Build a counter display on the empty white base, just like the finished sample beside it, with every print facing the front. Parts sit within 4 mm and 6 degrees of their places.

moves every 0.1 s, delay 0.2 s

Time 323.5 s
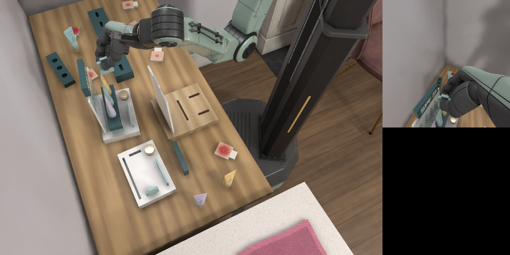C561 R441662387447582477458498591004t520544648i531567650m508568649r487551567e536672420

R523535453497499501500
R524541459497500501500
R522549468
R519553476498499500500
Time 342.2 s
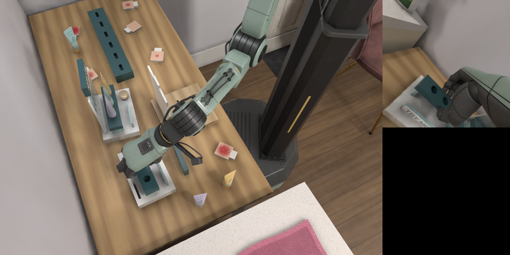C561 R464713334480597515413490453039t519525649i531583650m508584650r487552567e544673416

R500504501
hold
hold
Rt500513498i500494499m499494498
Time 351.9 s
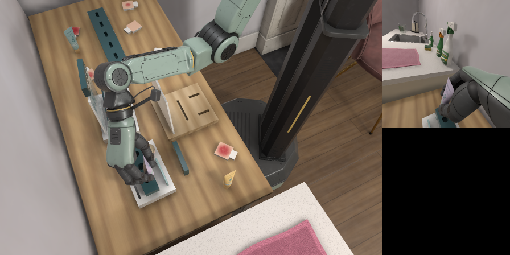C561 R472691322540591485475495403018t519535648i531572650m508573650r487551567e521664413

R497516501501495500500
R498514500
R500509501
hold
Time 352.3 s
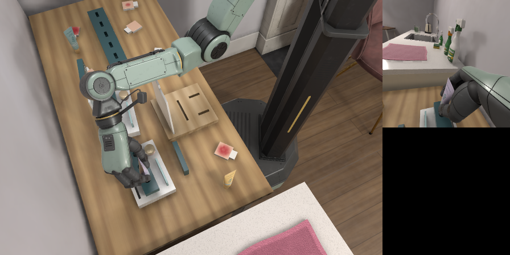C561 R469696323541591491488496401018t519535648i531572650m508573650r487551567e513659409

hold
hold
R500501500
R500502500
R500502500500500501500
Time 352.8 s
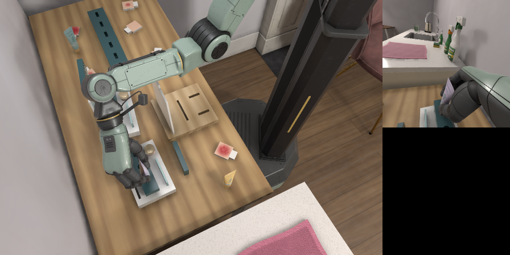C561 R469699324541591491488496401018t519535648i531572650m508573650r487551567e514659410

R500501500
R500501500
hold
R500501501
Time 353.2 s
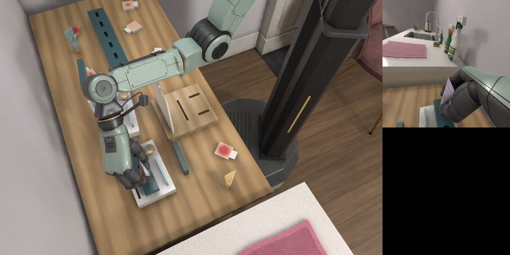C561 R469700324540591491488496401018t519535648i531572650m508573650r487551567e514660410

R500502501
R500503500
R500503500
hold
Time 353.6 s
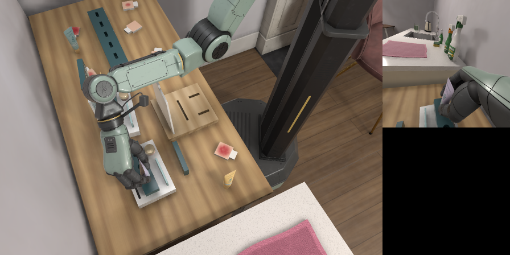C561 R469700324540591491488496401018t519535648i531572650m508573650r487551567e514660410

hold
hold
R501503500
R501506500
R500507500500501500500
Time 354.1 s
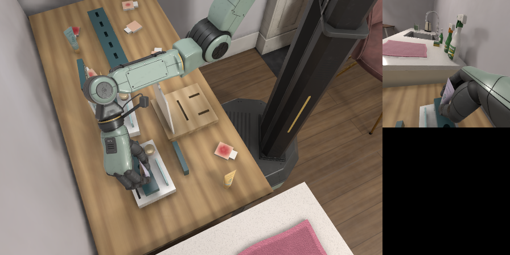C561 R469701324540591491488496401018t519535648i531572650m508573650r487551567e514660410

R500505501
R500503501
hold
hold
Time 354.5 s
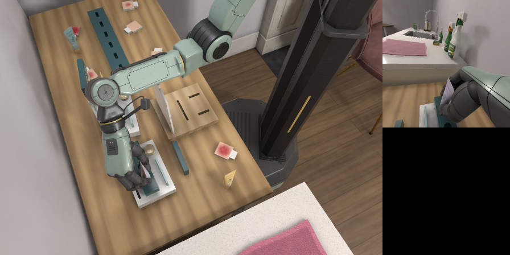C561 R469704324540591491487496401018t519535648i531572650m508573650r487551567e515660410

Rt501508498i499496499m500495498
Rt500503500i500499500m500498500
Rt500499500i500501500m500501500
hold
Rt500499500i500501500m500501500
Ri500501500m500501500
Rt500497500i500503500m500503500
Rt500493500i500509500m500510500r500499503
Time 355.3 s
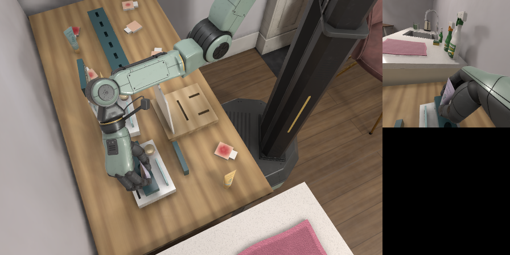C561 R469704324540591491487496401021t519533648i531574650m508574650r487551567e515660410

Rt500490500i500512500m500512500r500497507
Ri500511500m500511500r500498509
Rr500498508
Rt501500500i500503500r500500505
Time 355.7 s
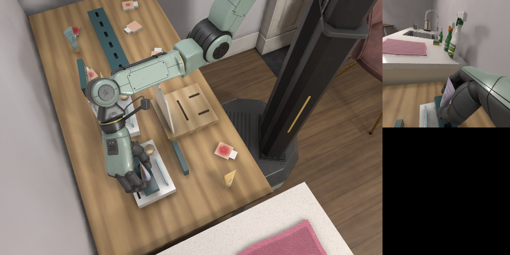C561 R469704324540591491487496401039t519526648i531583650m508584650r487549572e515660410

Rr500500503
Rt500501500
R500498500
R500490500
R500481500
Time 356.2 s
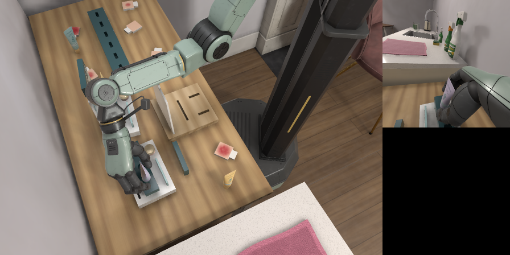C561 R469704324540591491487496401045t520524648i531588650m508588650r487549579e515660410

R500469500
R500458500
R501453500500501499500
R503455500500502499500
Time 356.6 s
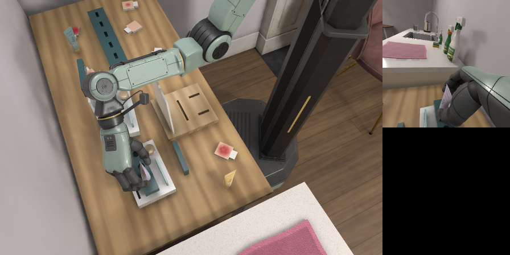C561 R469696324540591491487496401045t519524648i531588650m508588650r487549579e514660410

R508465501500508499500
R515477502500515498500
R522488503500520498500
R527493503500524498500
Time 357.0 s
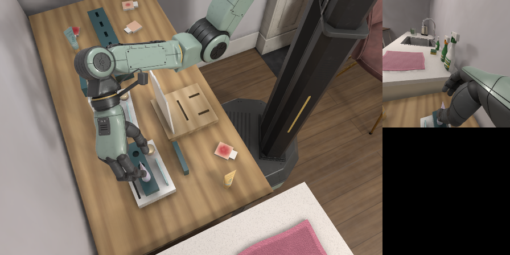C561 R471677324539591488481495402045t519524648i531588650m508588650r487549579e514659409

R529498503499526498500
R530501502499527498500
R531504502499527498500
R531505502499527498500
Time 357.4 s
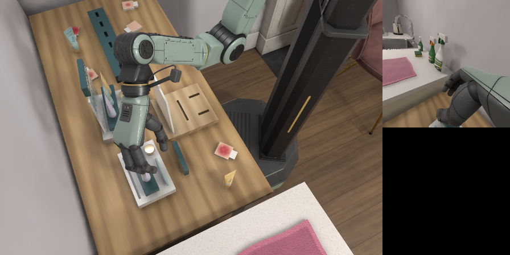C561 R482673325535590474448496415045t519524648i531588650m508588650r487549579e529669416

R532506503499526499500
R532506502499526499500
R530507502498526499500
R529508502498525499500
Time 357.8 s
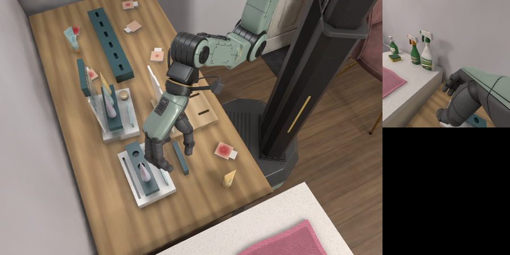C561 R495675325523589460417496444045t519524648i531588650m508588650r487549579e547675425

R529509501499524499500
R529509501499524499500
R529510500499525499500
R529511500499525499500
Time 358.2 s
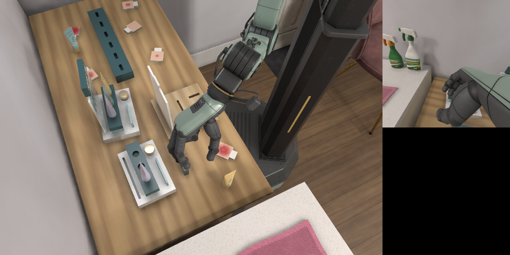C561 R508678326507587452402496480045t519524648i531588650m508588650r487549579e557677432

R529513500499526499500
R530516500499526500500
R528519499499525500500
R524522499499522500500
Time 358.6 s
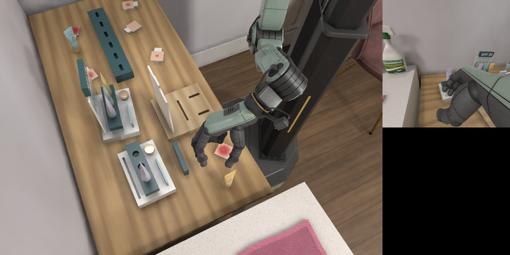C561 R520682326488586450402497519045t519524648i531588650m508588650r487549579e561677428

R517523500500516499500
R509523500501509499500
R504517499501504499500
R501508500500502499500
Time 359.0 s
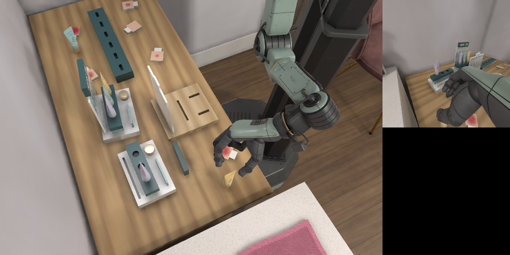C561 R530691326471584455413497549045t519524648i531588650m508588650r487549579e565676421

hold
hold
hold
R500510500t500503500i500497500m500497500
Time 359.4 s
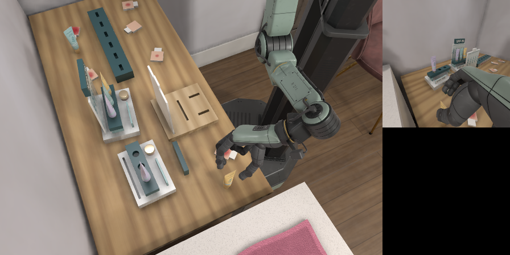C561 R531696326469584456415497553045t519524648i531588650m508588650r487549579e565675420

R500521500i500498500m500498500
R499532500t500501500i500499500m500499500
R500538500t500501500i500499500m500499500
R500536500t500505499i500497499m500497499r500500499
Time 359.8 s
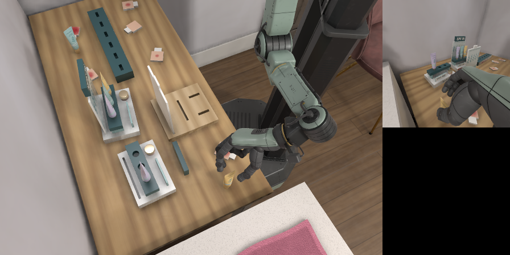C561 R531702326469585456415497553041t519527648i531586650m508586650r487549579e565676421

R500529501t501500500i500499500m500499500r500500501
R500521501t500504500i500498500m500498500r500500499
R500514500t500498501i500501501m500501501r500500501
R500507500
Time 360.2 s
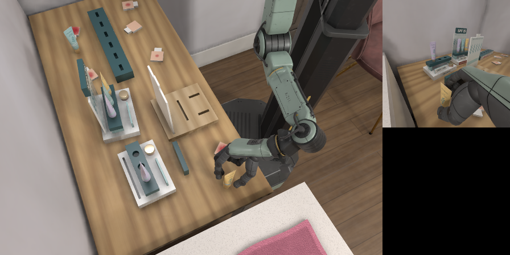C561 R531717326469585456415497553037t520529648i531584650m508585649r487549579e565676423

R500502500i500501500
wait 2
Rt500504500i500496500m500496500
Rt500506500i500495500m500494500
Ri500495500
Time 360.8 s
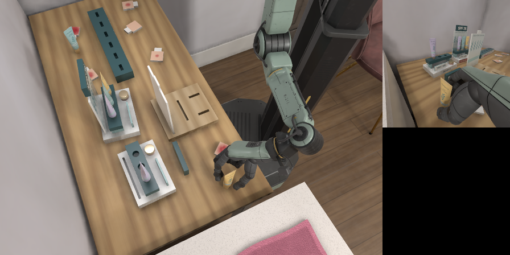C561 R531720326470585456415497553039t519527649i531585650m508585650r487549580e565676423

Rt500505500i500495500m500494500
Rt500505500i500495500m500494500
Ri500495500m500494500
Rt500504500i500495500m500494500
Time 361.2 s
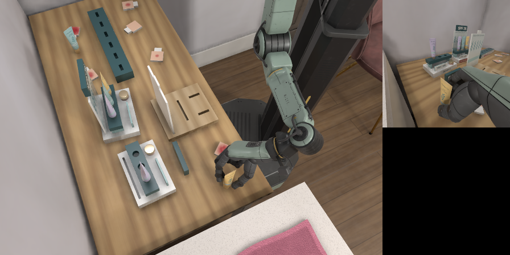C561 R531720326470585456415497553027t520533649i531579650m508579650r487549580e565676423

Rt500500499i500495500m500494500
Rt500503499i500499500m500498499
Rt500509498i499498499m500498498r500500498
Rt501514496i499497498m500497497r500500496
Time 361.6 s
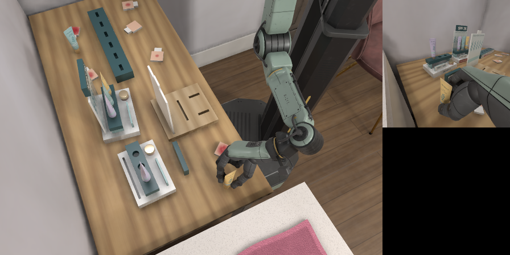C561 R531720326470585456415497553019t520536649i531574650m508573651r487549580e565676423

Ri499495498m500495497
R500497500t501512497i499494498m500493497r500500496
R500493500t501510498r500500497
R500489500r500500497
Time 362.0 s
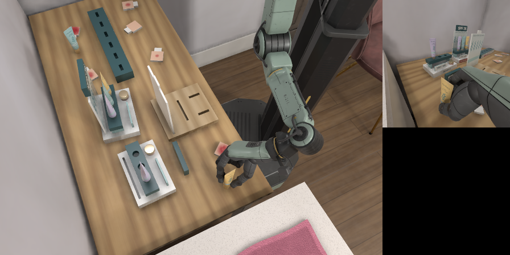C561 R531720326470585456415497553017t519538648i531575650m508574650r487549577e565676423

R500487500r500501497
R500489500
Rt502512497r500501497
R500499500
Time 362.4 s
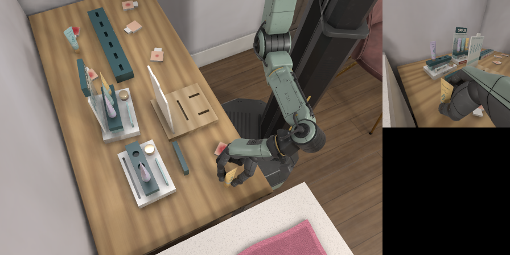C561 R531715326470585456415497553017t519538649i531574650m508573650r487549573e565676423

Rr500501497
hold
R495496501500498500500
R485490503500494500500r500501499
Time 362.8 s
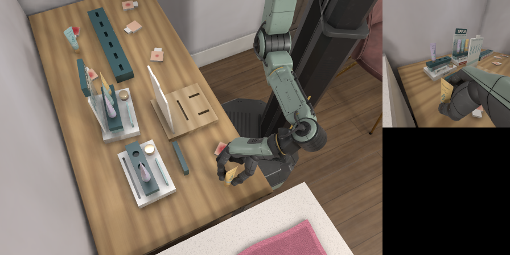C561 R531714326470585456415497553017t520538649i531574650m508573650r487550570e565676423

R472482507500489500500
R460474512500483500500
R457472513500479500500
R461474513500478500500
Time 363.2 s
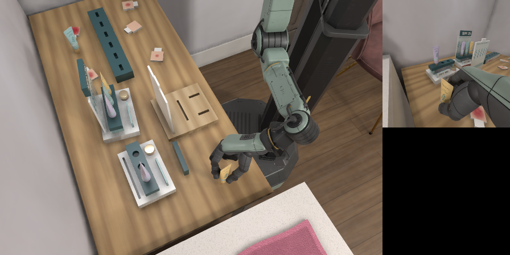C561 R524710327474585454411497545017t520538649i531574650m508573650r487551568e563677428

R467477513500479500500
R472480512500480501500
R475483511500480501500
R476484511499480501500
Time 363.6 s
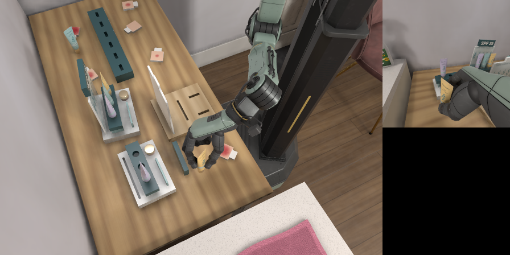C561 R508699333492586449401498514017t520538649i531574650m508573650r487552568e561678442

R477487511499480501500
R478490510500480500500
R477491509500479500500
R475494509500479501500
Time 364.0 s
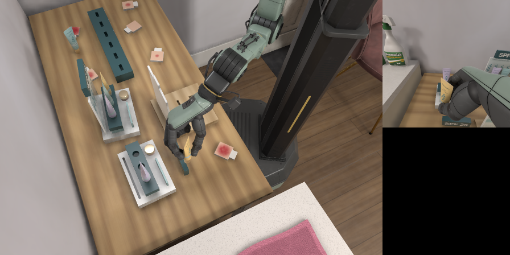C561 R498692338508585448402498482017t520538649i531574650m508573650r487552568e562678445

R473497508500479501500
R467502507501478500500
R458505506501476500500
R453508506500478500500
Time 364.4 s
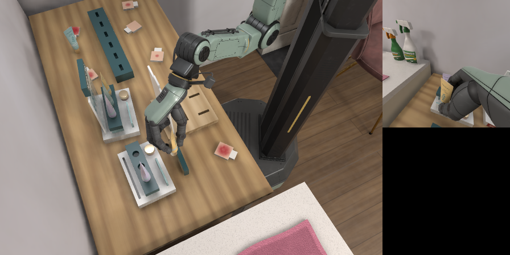C561 R487689342523585454412498452017t520538649i531574650m508573650r487552568e556678440

R453511504500482501500
R459511502500486501500
R469509501500491501500
R480509500500496501500
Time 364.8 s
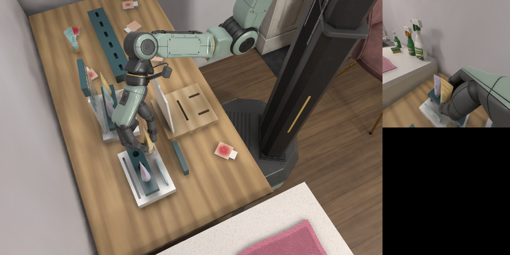C561 R471692344536586463430498428017t520538649i531574650m508573650r487552568e536674430

R491511500
R497510500501500501500
R499506500
R500501500500500500500
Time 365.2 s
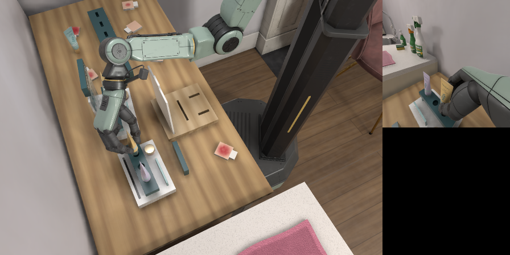C561 R458697345540586467440498420017t520538649i531574650m508573650r487552568e526670427

hold
hold
R501500501
R501501502
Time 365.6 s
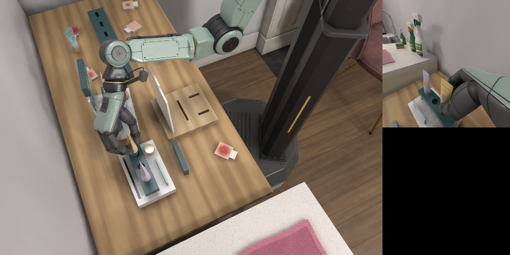C561 R458699345540586468440498420017t520538649i531574650m508573650r487552568e526670427

hold
R500501500499500500500
R500501500
R501501500
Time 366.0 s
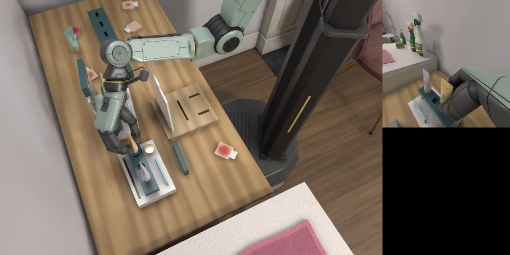C561 R458699345540586468440498420017t520538649i531574650m508573650r487552568e526670427

R500501500
R500501500
R500501500
R500502500
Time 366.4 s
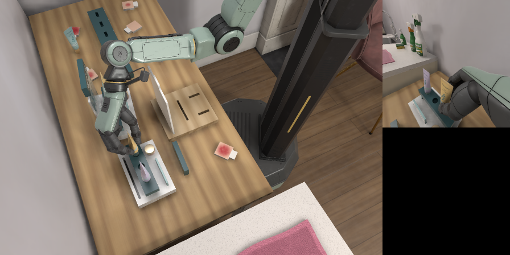C561 R459700345540586467440497420017t520538649i531574650m508573650r487552568e526670427

R500502500
R500503500
hold
hold
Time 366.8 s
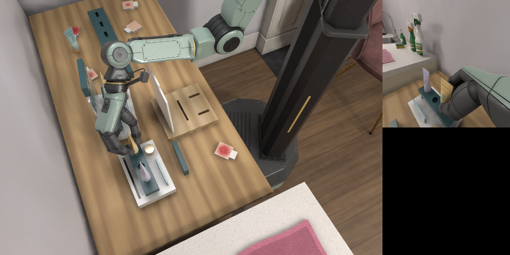C561 R459701345540586467440497420017t520538649i531574650m508573650r487552568e526671427

hold
R500502500
R500505500
R500507500501500500500
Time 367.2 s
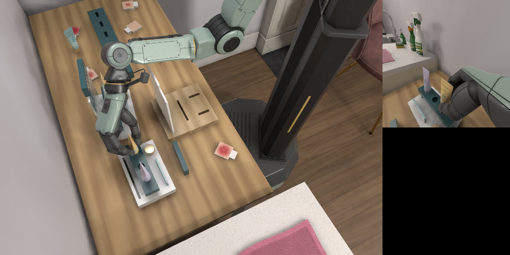C561 R458701345540586467440497420017t520538649i531574650m508573650r487552568e527671427

R500506500
R500503500
hold
hold
